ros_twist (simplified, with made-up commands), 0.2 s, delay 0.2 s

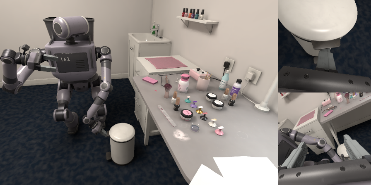R 410 -57 905, -9 96 -27, 96 1 -28, 94. L 416 193 287, 22 65 -73, 95 -31 1, 0. Camera 1355 181 1229, -83 24 -50, 26 97 4

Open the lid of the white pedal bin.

right_twist: {linear: {x: 0.000, y: 0.000, z: 0.000}, angular: {x: 0.00, y: 0.00, z: 0.00}}
right_gripper: {position: 0.094}
left_twist: {linear: {x: 0.010, y: 0.102, z: 0.210}, angular: {x: 0.37, y: -0.12, z: 0.43}}
left_gripper: {position: 0.000}
